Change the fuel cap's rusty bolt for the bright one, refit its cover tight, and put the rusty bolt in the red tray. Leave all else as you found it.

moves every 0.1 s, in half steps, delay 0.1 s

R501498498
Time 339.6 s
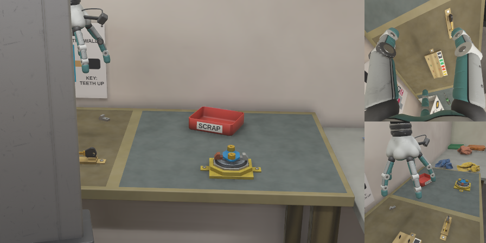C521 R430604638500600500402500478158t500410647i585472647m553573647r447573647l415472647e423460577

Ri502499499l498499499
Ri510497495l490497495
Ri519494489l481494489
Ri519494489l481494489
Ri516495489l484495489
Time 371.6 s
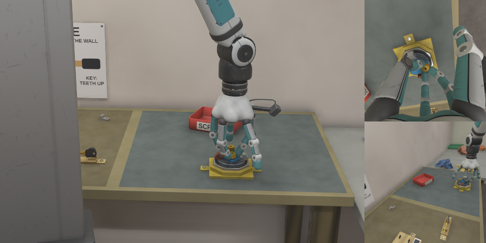C521 R533646587500600500405500470014t500485647i589471645m509512647r491512646l411471645e481500560

R499500497500524500500m501501500r499501500
R498500499500554500500t500499499
R498500499500586500500t500499499m501501499r499501499
R498498499501602498500t500496500m502503500r498503500
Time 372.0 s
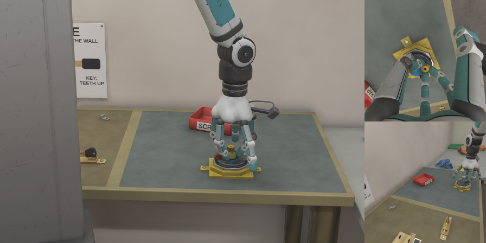C521 R533647587500600500400500492018t500483647i589471645m510514647r490513647l411471645e482500560

R498498499501604498500
R498498499500604500500i502499499m502503500l498499499
R498500499500604500500i512496493m501501500l488496493
R498498499500604500500i516495490l484495490
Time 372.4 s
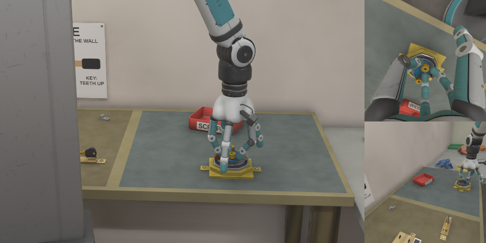C521 R533647587500600500423500563024t500480647i589471645m512516647r488516647l411471645e482500560

R498498499500604500500i516495490l484495490
R498498499500604500500i512496491l488496491
R498498499500604500500i509497493l491497493
R498498499500604500500i507498494l493498494
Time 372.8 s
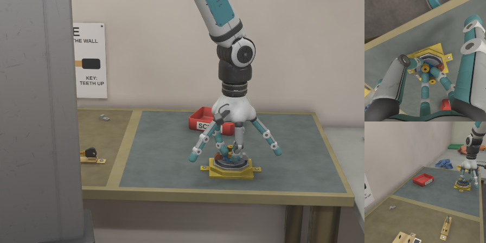C521 R533647587500600500489500599025t500479647i606466635m512517647r488516647l394466635e482500560

R498498499500604500500
R500498500500604500500
R500498500500604500500i501499499
R498498499500604500500
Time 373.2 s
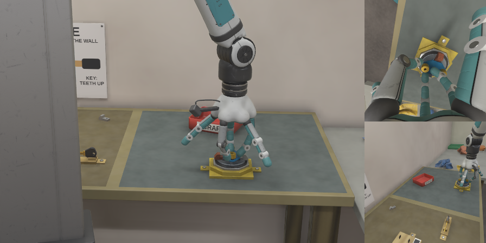C521 R533647587500600500562500578025t500479647i612464630m512517647r488516647l388464630e482500560

R498498499500604500500
R498498499500604500500
R498498499500604500500
R498500499500606500500
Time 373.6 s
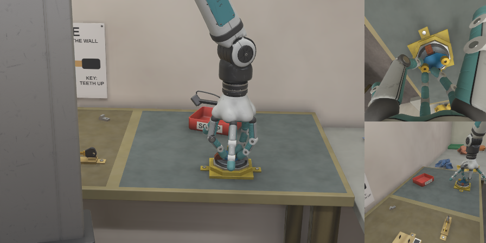C521 R533647587500600500599500512025t500479647i613463629m512517647r488516647l388464629e482500560

R498498499501606498500
R499498497501604498500
R498498499500604500500
R498498499500604500500
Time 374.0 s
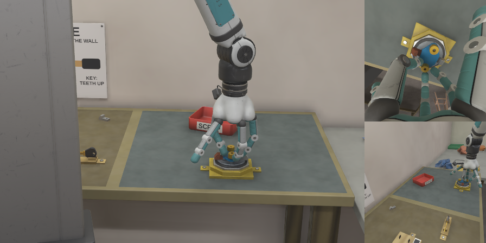C521 R533647587500600500578500438025t500479647i613463629m512517647r488516647l388464629e481500560

R498498499500604500500
R498498499500604500500
R498498499500604500500
R498498499500604500500
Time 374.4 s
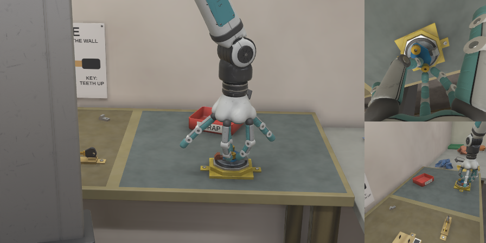C521 R533647587500600500512500401025t500479647i613463629m512517647r488516647l388464629e482500560

R498498499500604500500
R498498499500604500500
R498498499500594500500t500503500m498498500r502498500
R498498499498554499500t500505500m497496500r503496500
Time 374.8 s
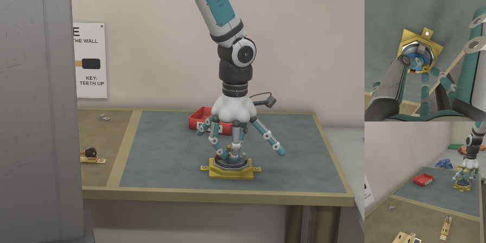C521 R533647587499600500439500421025t500479647i613463629m512517647r488516647l388464629e482500560

R498498499498512499500t500505500m497495500r503496500
R498500499500490500500t500506500m497495500r503495500
R498500499501474498500t500506500m496495500r504495500
R498498499501440498500t500503498m498498498r502498498
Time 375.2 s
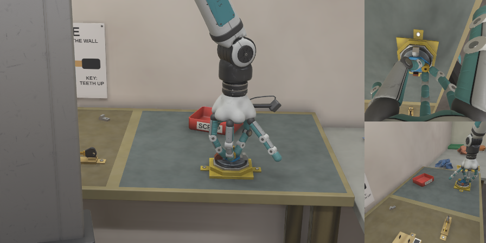C521 R533647587500600500424500435016t500484647i613463629m510513647r490513647l388464629e482501560

R498498499500410500500t500505496i497501503m497495496r504496496l503501503
R498498499500398500500t500509494i494502505m496492494r506494494l506502505
R498496499500396500500
R498496499500396500500i494502505m496493496l506502505
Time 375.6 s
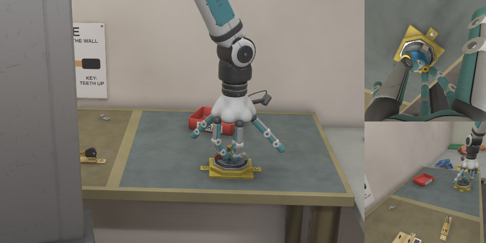C521 R533647587500600500472500404014t500485647i611464631m509513647r491512647l390465631e481500560

R498496499500396500500t500508495i494502505l506502505
R498496499500396500500i494502505l506502505
R498496499500396500500i494502504l506502504
R498496499500396500500i494502504l507502504
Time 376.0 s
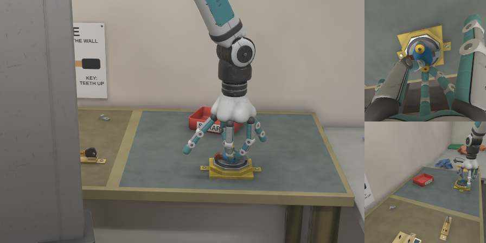C521 R533647587500600500547500412014t500485646i603466637m509512647r491512646l397467637e481500560

R498496499500394500500i494502504l507502504
R498496499500394500500i494502504l507502504
R498496499500396500500t500508496i494502503l507502504
R498496499500396500500
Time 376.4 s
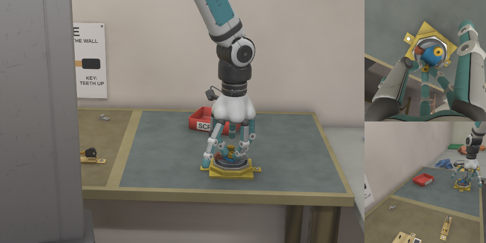C521 R533646587500600500596500471014t500485646i597468642m509512647r491512646l404469642e481500560

R498496499500396500500
R498496499500396500500i497501501l503501501
R498496499500396500500
R498496499500396500500
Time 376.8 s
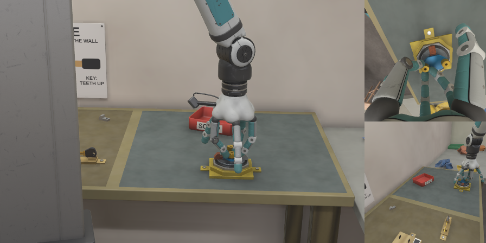C521 R533646587500600500588500547014t500485646i592470644m509512647r491512646l409471645e481500560

R498496499500396500500
R498498499500396500500
R499498497500396500500
R499496497500396500500
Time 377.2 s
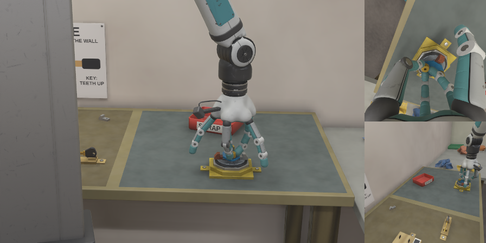C521 R533646587500600500530500595014t500485646i590470644m508512647r491512646l411471645e481500560

R498496499500394500500
R498496499500394500500
R498496499500396500500
R498496499501396498500
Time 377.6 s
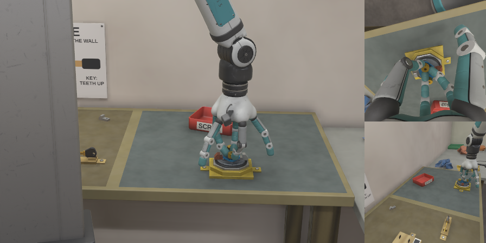C521 R533646587499600500454500589014t500485646i590470644m508512647r491512646l411471645e482500560

R498496499501396498500
R498496499500396500500i499501501m497492496
R498496499500396500500
R498498499500396500500
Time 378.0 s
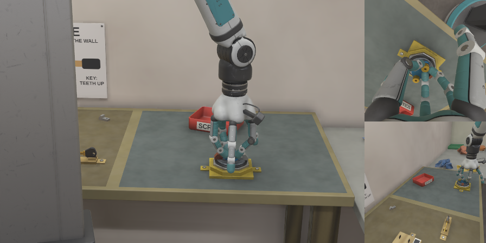C521 R533646587500600500405500531014t500485646i590471644m509512647r491512646l411471645e481500560

R498498499500408500500
R498498499500446500500
hold
hold
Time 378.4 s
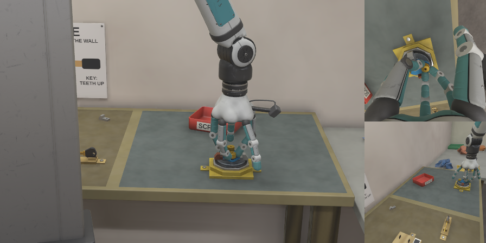C521 R533647587500600500405500470014t500485646i589471645m509512647r491512646l411471645e482500560

R499494497
R499492497
R498492499
hold
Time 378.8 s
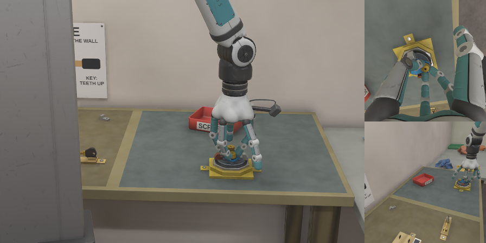C521 R533646587500600500405500469014t500485647i589471645m509512647r491512646l411471645e481500560

hold
hold
R499498497501502498500t500504498m498497498r502497498
R499500497501506498500t500501500m500500501r501500500
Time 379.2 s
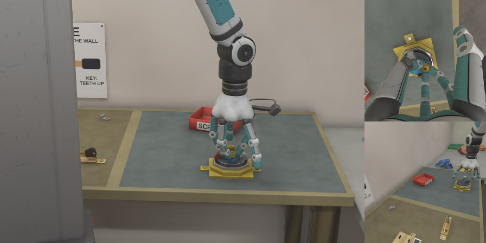C521 R533646588500600500405500470014t500485647i589471645m509512647r491512646l411471645e481500560

R499500497500512500500t500499500m500501500r500501500
R498498499500522500500m501500500r500501500
R498498499500554500500t500499499m501500499r499501499
R498498499500586500500t500499499m501501499
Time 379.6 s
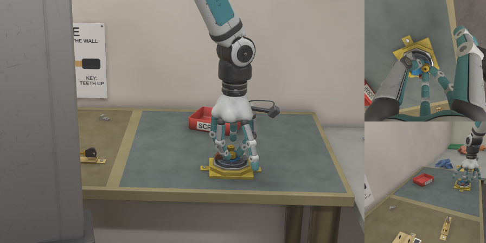C521 R533646587500600500401500484018t500483647i589471645m510513647r490514647l411471645e481500560

R498498499500602500500t500496499m502504499r498503499
R498498499500604500500t500497500r498502500
R498498499500604500500i510497495l490497495
R498500499500604500500i513496492r499501501l487496492
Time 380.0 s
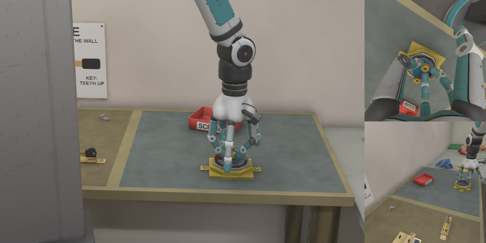C521 R533646587500600500417500555023t500480646i589471645m512516646r489515646l411471645e481500560

R498500499500604500500i516494489l487496492
R500498500500604500500i515495489l487496491
R500498500500606500500i510496492m499500500
R498498499500606500500i507498495l493497495
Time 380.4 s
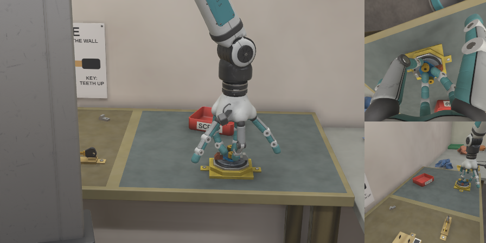C521 R533646587500600500480500598025t500480646i607465634m513517646r488516647l395466636e481500560

R498498499500604500500i504499497l494498495
R498498499500604500500l495498496
R498498499500604500500i501500499
R498498499500604500500
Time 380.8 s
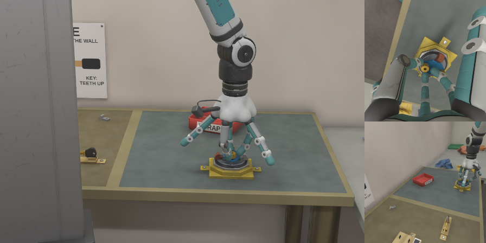C521 R533646587500600500555500584025t500480646i612464630m512517646r488516647l388464630e481500560

R498498499500604500500
R498498499500604500500i502499498
R498498499500604500500
R498498499500604500500
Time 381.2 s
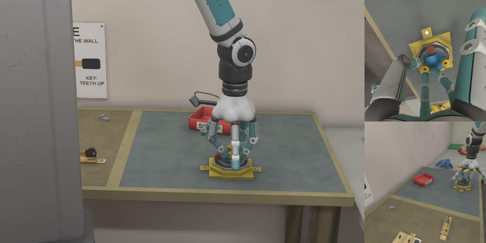C521 R533646587500600500598500521025t500480646i611464631m512517646r488516647l387463629e481500560

R499498497500604500500i501500499
R499498497500604500500
R498498499500604500500
R498498499500604500500
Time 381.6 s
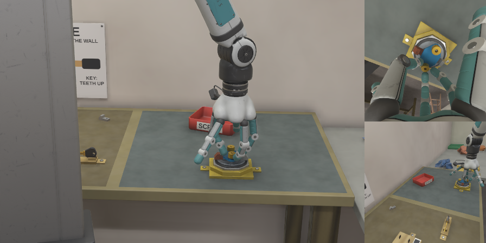C521 R533646587500600500584500446025t500480646i613464629m512517646r488516647l387463629e482500560

R498498499500604500500
R498498499500604500500
R498498499498604499500
R498498499498604499500
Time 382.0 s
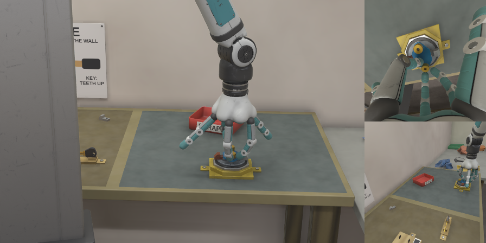C521 R533646587499600500522500402025t500480646i613464629m512517646r488516647l387463629e482500560

R498498499501604498500
R498498499501604498500
R498498499500604500500
R498500499500594500500t500502500m499499500r501498500
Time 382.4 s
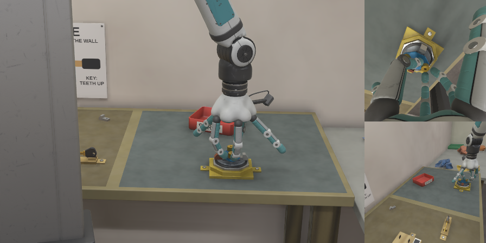C521 R533646587500600500447500415025t500480646i613464629m512517646r488516647l387463629e481500560

R498500499500554500500t500505500m498496500r503496500
R498498499500512500500
R498498499500490500500t500505500m498496500r503496500
R498498499500474500500t500501500m497496500r504496500
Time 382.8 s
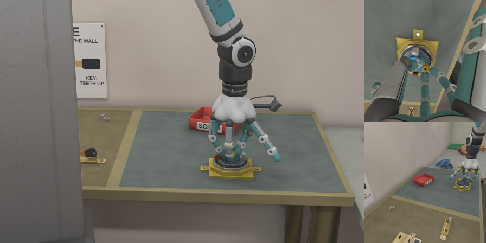C521 R533646587500600500423500436018t500484647i613464629m510514646r490513647l387463629e481500560

R498498499500442500500m497496500r501500500
R498496499500412500500t500503498m499499499r502498498
R500496500500398500500t500507496i497501503m498497497r504496496l502501502
R500498500500396500500t500510495i494502505m497494495r505493495l505502505
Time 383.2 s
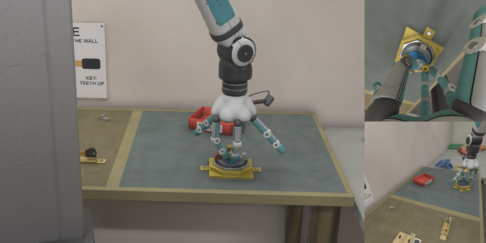C521 R533646587500600500462500407016t500484647i613464629m509513647r491512647l387463629e481500560

R498496499501396498500l507502506
R498496499503394499500i494502505m498493496l507502506
R498496499500394500500i494502505l506502505
R498496499500396500500i494502505l506502505
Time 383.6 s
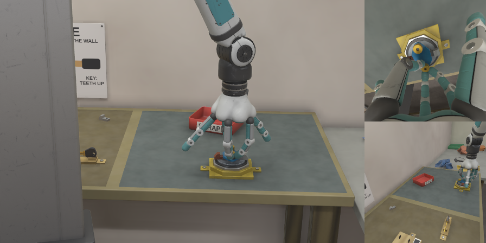C521 R533646587500600500539500408014t500485646i606466635m508513646r491512647l394465635e481500560

R498496499500396500500i494502504l506502504
R498496499500396500500i494502504
R498496499500396500500
R498496499500396500500i494502504l504501503
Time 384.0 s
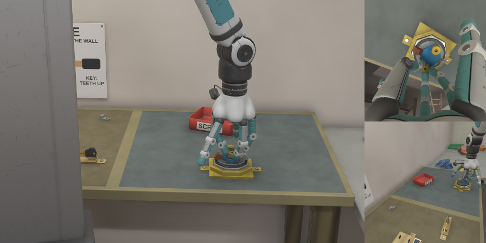C521 R533646587500600500592500462014t500485646i599468640m509513646r491512646l401468640e481500560

R498498499500396500500l506502503
R498498499500396500500i496501502r504493496l505502503
R498496499500396500500m498493496l501500500
R498496499500396500500l502501501
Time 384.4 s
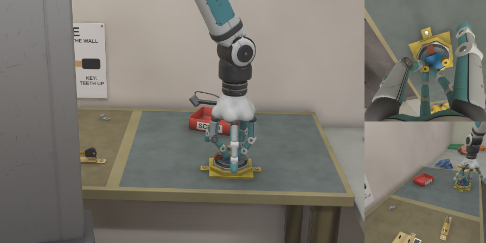C521 R533646587500600500593500538014t500485646i594470643m509512646r491512646l406470643e481500560

R498498499500396500500i498500501m498493497l503501501
R498498499500396500500
R498498499500396500500i497501501l503501501
R498498499500396500500l503501501
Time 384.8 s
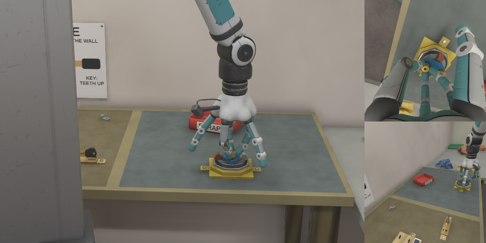C521 R533646587500600500539500592014t500485646i592470644m509512646r492512646l409470644e481500560

R498498499500394500500
R498498499500394500500i499500501
R498498499500396500500
R498498499500396500500
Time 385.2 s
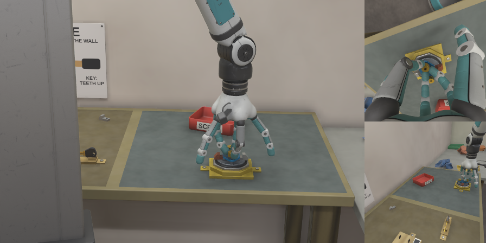C521 R533646587500600500463500593014t500485646i590471645m509512646r492512646l411471645e481500560

R498498499500396500500
R498498499500396500500i500500499r503493496
R498500499500396500500
R498500499500396500500
